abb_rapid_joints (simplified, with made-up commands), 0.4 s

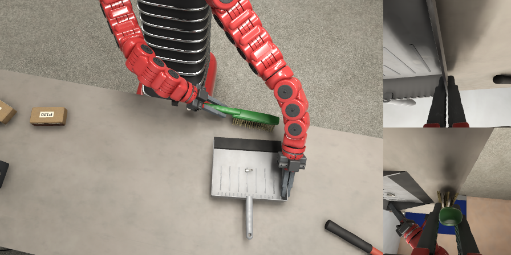R joints -38 6 2 21 48 -23 -57, 433 305 836, 0 81 -58, -100 0 0, 22. L joints 27 15 12 8 63 -15 -65, 667 556 804, 76 10 -64, -13 99 0, 3. Torso joints 737. Camera 857 295 1796, -33 -8 -94, -20 98 -2
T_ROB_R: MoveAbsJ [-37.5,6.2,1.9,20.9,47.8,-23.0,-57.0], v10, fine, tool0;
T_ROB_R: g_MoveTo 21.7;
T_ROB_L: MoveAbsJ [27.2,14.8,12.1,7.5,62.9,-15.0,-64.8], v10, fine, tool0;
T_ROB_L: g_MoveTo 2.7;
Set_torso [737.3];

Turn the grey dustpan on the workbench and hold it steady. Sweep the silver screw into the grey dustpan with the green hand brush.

T_ROB_R: MoveAbsJ [-37.6,6.0,1.7,20.4,48.4,-22.3,-58.8], v30, fine, tool0;
T_ROB_R: g_MoveTo 0.0;
T_ROB_L: MoveAbsJ [27.2,14.7,12.1,7.6,63.1,-15.0,-64.6], v10, fine, tool0;
T_ROB_L: g_MoveTo 0.2;
